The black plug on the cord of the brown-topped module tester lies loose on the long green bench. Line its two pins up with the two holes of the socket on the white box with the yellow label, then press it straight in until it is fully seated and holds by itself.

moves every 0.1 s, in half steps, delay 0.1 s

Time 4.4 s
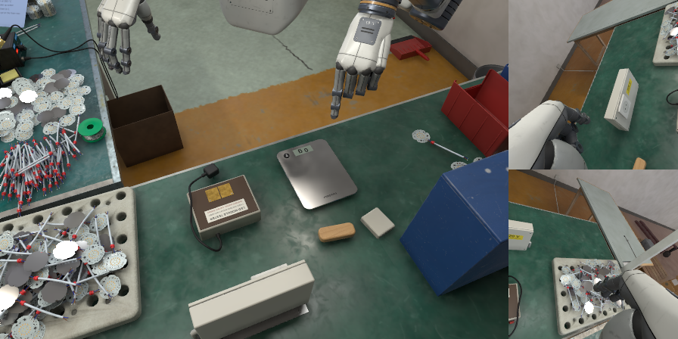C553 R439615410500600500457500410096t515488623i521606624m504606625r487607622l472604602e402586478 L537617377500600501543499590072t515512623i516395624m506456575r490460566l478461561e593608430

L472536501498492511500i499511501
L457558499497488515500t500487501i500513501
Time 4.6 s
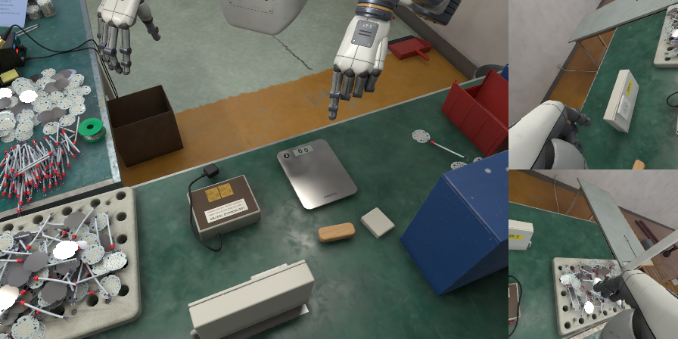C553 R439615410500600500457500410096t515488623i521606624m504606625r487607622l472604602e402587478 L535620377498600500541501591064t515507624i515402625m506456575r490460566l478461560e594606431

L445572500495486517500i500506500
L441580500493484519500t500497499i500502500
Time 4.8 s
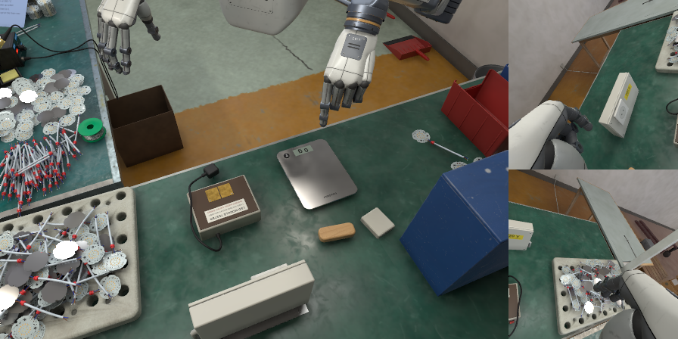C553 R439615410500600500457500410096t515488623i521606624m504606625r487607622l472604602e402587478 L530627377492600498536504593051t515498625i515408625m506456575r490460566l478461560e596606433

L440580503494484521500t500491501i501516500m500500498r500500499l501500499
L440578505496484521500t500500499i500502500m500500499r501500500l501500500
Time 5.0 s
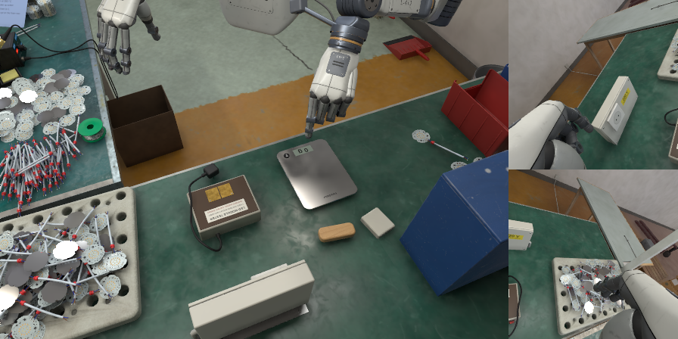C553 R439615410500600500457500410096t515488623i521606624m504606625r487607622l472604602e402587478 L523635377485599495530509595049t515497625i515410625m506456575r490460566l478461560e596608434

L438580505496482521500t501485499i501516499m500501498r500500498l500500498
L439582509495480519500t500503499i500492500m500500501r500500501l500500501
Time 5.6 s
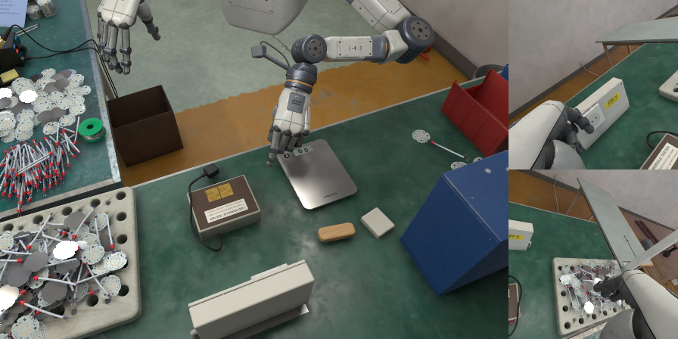C553 R439615410500600500457500410096t515488623i521606624m504606625r487607622l472604602e402587478 L502661381466593485504518598046t515495624i515411626m506456574r490460566l479461560e586630432

L442572537496470513500
L441572543498468513500
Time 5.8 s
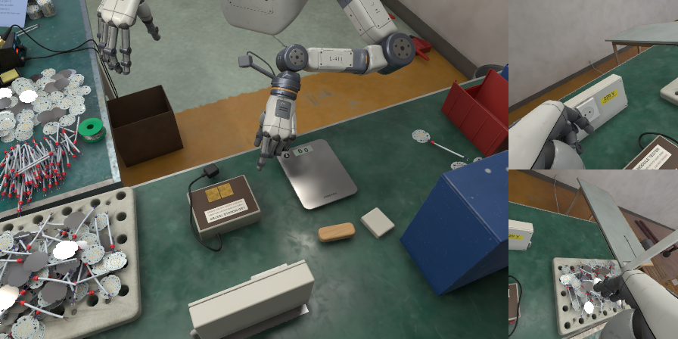C553 R439615410500600500457500410096t515488623i521606624m504606625r487607622l472604602e402587478 L496669384463591480493519598047t515495624i515411625m506456574r490460566l478461560e580640434

L441568547498468511500
L442566553499466508500
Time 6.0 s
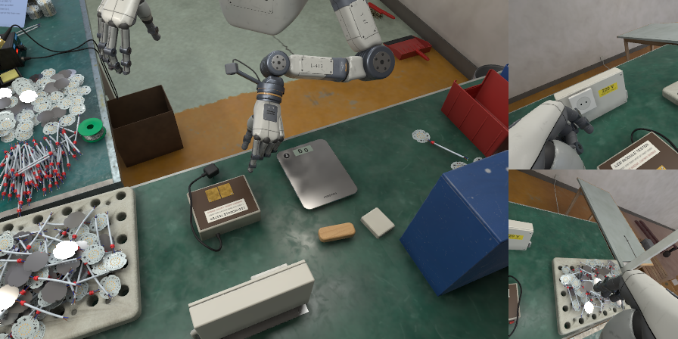C553 R439615410500600500457500410096t515488623i521606624m504606625r487607622l472604602e402587478 L489677389462589475480518596047t515496624i515411625m506456574r490460566l478461560e571650438

L445562556499466508500e413556548
L445560556500466510500e415544550
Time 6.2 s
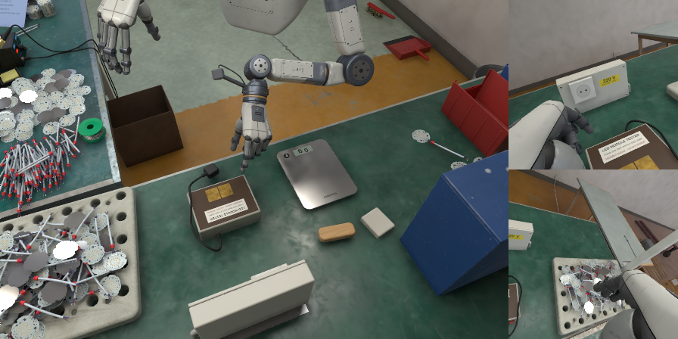C553 R439615410500600500457500410096t515488623i521606624m504606625r487607622l472604602e402587478 L483684395463588470467518593047t515496624i515411625m506456574r490460566l478461560e562658443

L445562554500466510500e416534551
L447560554501468508500e416522543
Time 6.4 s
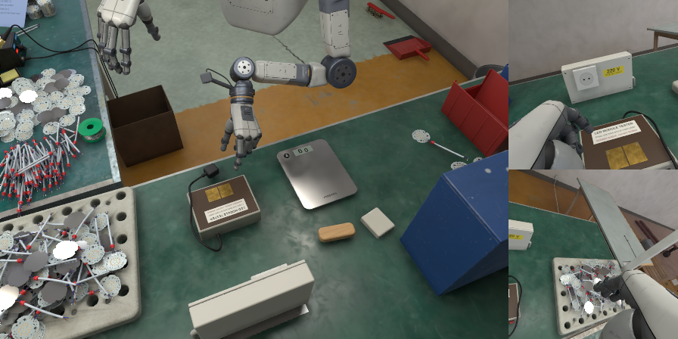C553 R439615410500600500457500410096t515488623i521606624m504606625r487607622l472604602e402587477 L477690401463586465455516588047t515496624i515411625m506456574r490460566l478461560e553663448

L449554554501470508500e420514539
L459544542499474508500e433508534
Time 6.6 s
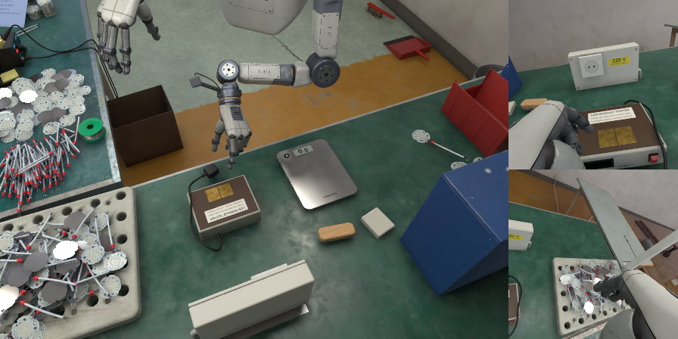C553 R439615410500600500457500410096t515488623i521606624m504606625r487607622l472604602e402586477 L471697407466585461444515582047t515496624i515411625m506456574r490460566l478461560e543665453

L469534532501480506500
L483520517500490502500
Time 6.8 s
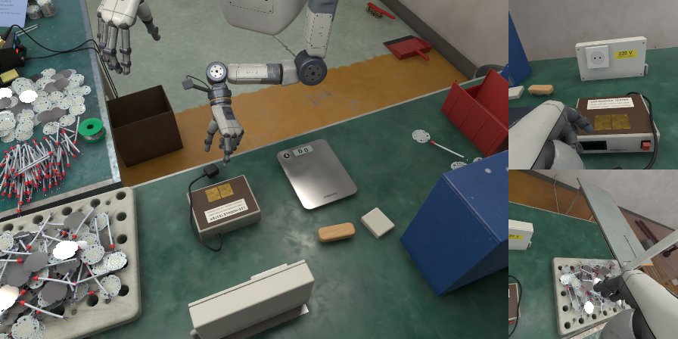C553 R439615410500600500457500410096t515488623i521606624m504606625r487607622l472604602e402587477 L467701411467584458436513576047t515496624i515411625m506456574r490460566l478461560e536666457

hold
L500500500
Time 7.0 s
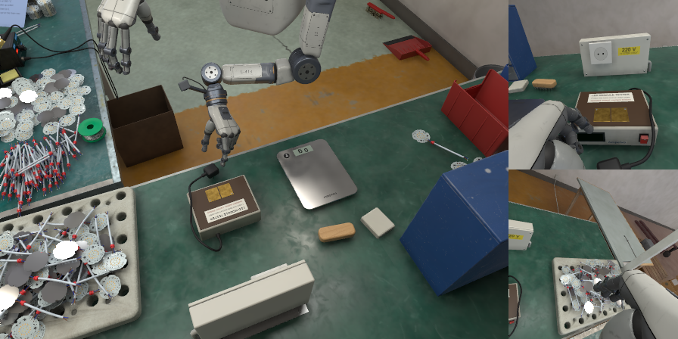C553 R439615410500600500457500410096t515488623i521606624m504606625r487607622l472604602e402587477 L466703412468584457434513574047t515496624i515411625m506456574r490460566l478461560e532666460

hold
Lt500497500i500502500
L500516500t500495500i500504500
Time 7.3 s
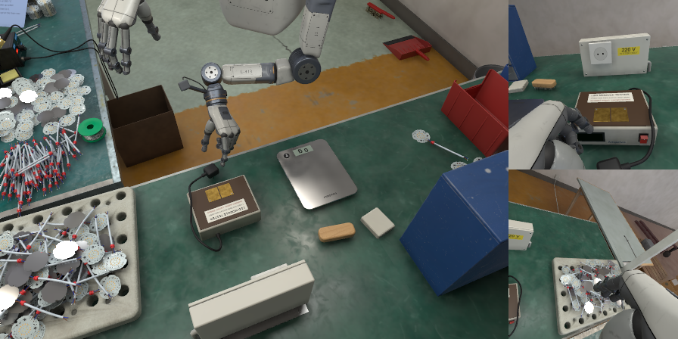C553 R439615410500600500457500410096t515488623i521606624m504606625r487607622l472604602e402587478 L466703412468584457434513574047t515496624i515411625m506456574r490460566l478461560e532666460

L498538500t500495500i500505500
L494546499t500495500i500505500
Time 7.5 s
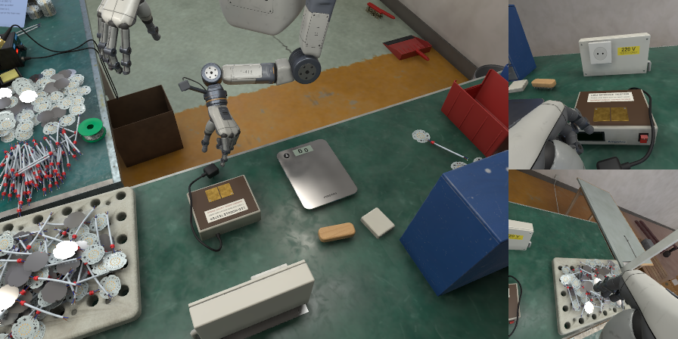C553 R439615410500600500457500410096t515488623i521606624m504606625r487607622l472604602e402587478 L466704412468584457434513574044t515493624i515413625m506456574r490460566l478461560e532666460

L491540494t500496500i500505500
L490534490t500496500i500505500
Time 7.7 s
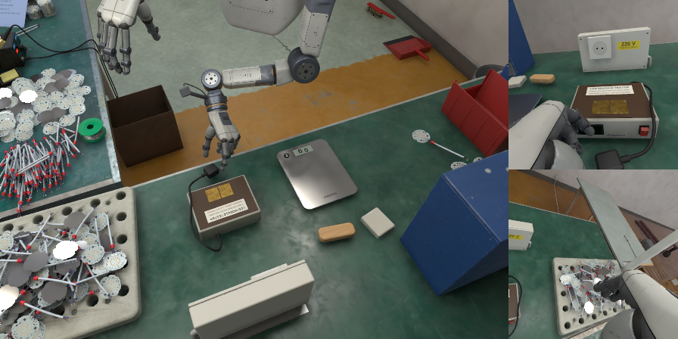C553 R439615410500600500457500410096t515488623i521606624m504606625r487607622l472604602e402587478 L465709412468584457434513574040t515491624i515416625m506456574r490460566l478461560e531666461

L490528488t500496500i500505500e485494486
L492520489i500505500e491494483
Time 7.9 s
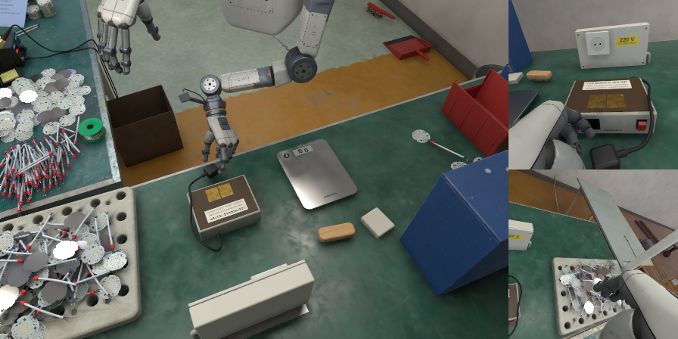C553 R439615410500600500457500410096t515488623i521606624m504606625r487607622l472604602e402587478 L464713411468584457434513574036t515488624i515419625m506456574r490460566l478461560e529666460

Lt500497500i500505500
Lt500496500i500505500
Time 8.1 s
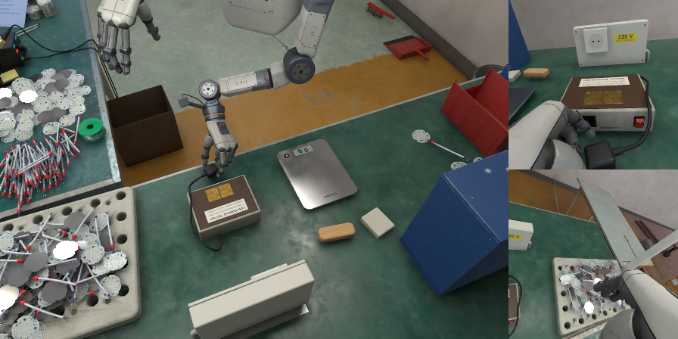C553 R439615410500600500457500410096t515488623i521606624m504606625r487607622l472604602e402587478 L463715410468584457434513574032t515486624i515422625m506456574r490460566l478461560e527665458

Lt500496500i500505500
L502500500502500500500t500496500i500505500
